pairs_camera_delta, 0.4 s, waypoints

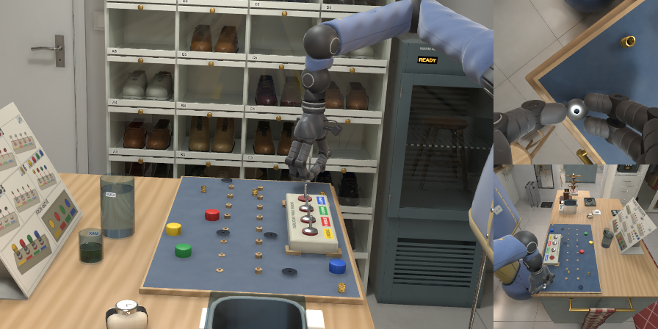R 167 32 1915, -4 96 29, -65 19 -73, 19, tips 0 -22 158, 15 19 160, -15 20 161. Camera 610, 4 -96 -29

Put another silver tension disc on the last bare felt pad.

position x=-24 y=-21 z=-144 rotation rx=+0.5 ry=-2.1 rz=-0.9 grip=-15 thumb thumb_x=+0 thumb_y=+3 thumb_z=-1 index index_x=+0 index_y=-2 index_z=-1 middle middle_x=+0 middle_y=-5 middle_z=-3
